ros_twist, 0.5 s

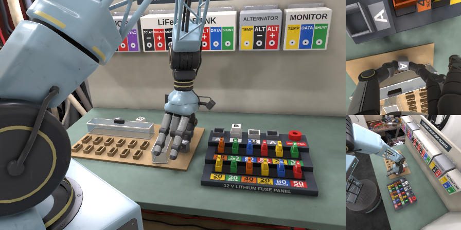R 599 209 48, -9 -2 -100, -97 -24 9, 21, tips 0 -23 175, 30 117 164, 0 21 177, -30 110 169. Camera -12 -388 527, 63 66 -41, 70 -71 -6

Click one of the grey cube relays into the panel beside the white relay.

twist: {linear: {x: 0.001, y: 0.000, z: 0.024}, angular: {x: 0.00, y: 0.00, z: -0.02}}
gripper: {position: 0.006}
thumb: {thumb_x: 0.000, thumb_y: 0.000, thumb_z: 0.000}
index: {index_x: 0.000, index_y: -0.017, index_z: 0.012}
middle: {middle_x: 0.000, middle_y: 0.000, middle_z: 0.000}
ring: {ring_x: 0.000, ring_y: -0.007, ring_z: 0.005}
